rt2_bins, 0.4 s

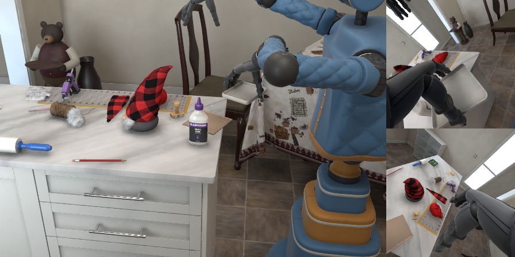R 591 -92 1272, 0 0 -100, 100 0 0, 96, tips 17 -13 122, 29 106 124, 6 107 125, -18 107 121. L 415 44 1069, 3 -1 -100, -86 51 -3, 96, tips 16 17 119, 29 -106 123, 6 -105 124, -18 -105 121. Camera 414 1530 1715, 11 -87 -48, -99 -13 1

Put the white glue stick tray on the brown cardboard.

0 128 128 128 128 128 128 0 128 128 128 128 128 128 128 128 128 128 128 128 188 114 92 127 129 135 13 128 128 128 128 128 128 128 128 128 128 128 128
